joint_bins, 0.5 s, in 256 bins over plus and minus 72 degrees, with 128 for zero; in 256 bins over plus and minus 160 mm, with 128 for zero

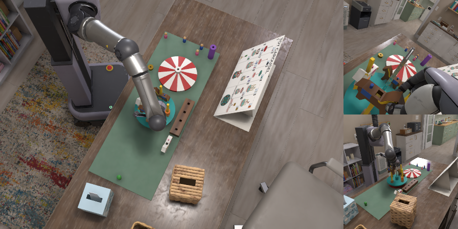R joints 123 39 -49 63 -136 95 51, 337 -482 218, -28 14 -95, 50 86 -2, 8, tips 13 24 104, 13 51 105, 5 38 52, -9 36 46. Torso joints 818. Base. Camera 318 -1050 1671, 6 35 -93, 100 -9 4

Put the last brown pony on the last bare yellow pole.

113 133 138 123 132 122 125 0 128 128 128 128 128 128 128 128 128 128 128 128 128 128 128 128
